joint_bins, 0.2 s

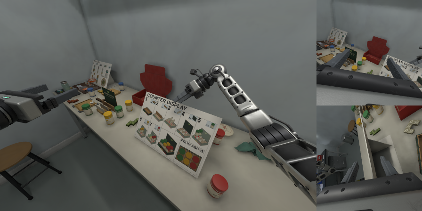R joints 59 31 -27 71 -94 92 -11, 571 -172 1076, 15 72 -68, 62 -60 -50, 64. L joints 17 22 21 136 -132 71 -7, 477 273 1206, 95 -31 -7, -32 -95 -3, 110. Torso joints 467. Base. Camera 128 -11 1358, 82 -11 -56, -13 -99 0

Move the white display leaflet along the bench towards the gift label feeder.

121 126 125 133 125 121 131 149 128 128 128 128 128 128 128 255 128 128 128 128
